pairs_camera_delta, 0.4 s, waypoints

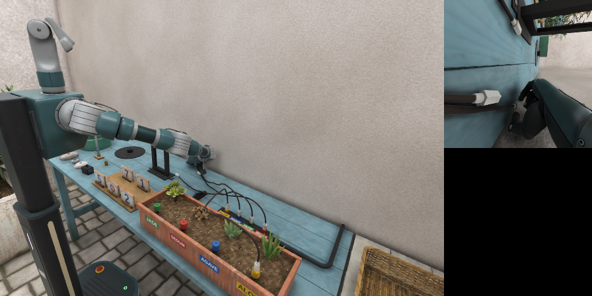R -168 106 1434, 5 36 93, -99 -10 9, 15, tips 17 26 106, 17 68 108, 6 44 74, -10 40 66, -22 39 60. Base. Camera 690, 6 -91 -40

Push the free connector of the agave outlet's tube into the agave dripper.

position x=-1 y=+8 z=+3 grip=+1 thumb thumb_x=+0 thumb_y=+0 thumb_z=+0 index index_x=+0 index_y=+0 index_z=+0 middle middle_x=+0 middle_y=+0 middle_z=+0 ring ring_x=+0 ring_y=+0 ring_z=-1 little little_x=+0 little_y=+0 little_z=+0 | base forward=+0 left=+0 turn_left=+0.0
